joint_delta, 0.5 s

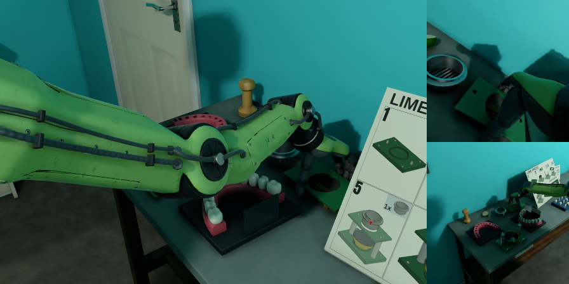R joints 42 27 38 -52 34, 632 -501 22, -1 0 -100, 68 -74 -1, 96, tips 15 -13 123, 21 105 124, 4 106 126, -13 107 122. Torso joints 759. Base. Camera -161 -483 589, 83 22 -51, 22 -97 -7

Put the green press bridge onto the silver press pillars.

R502499489511497492t500510501i500491501m500496499r500495500 B500500500
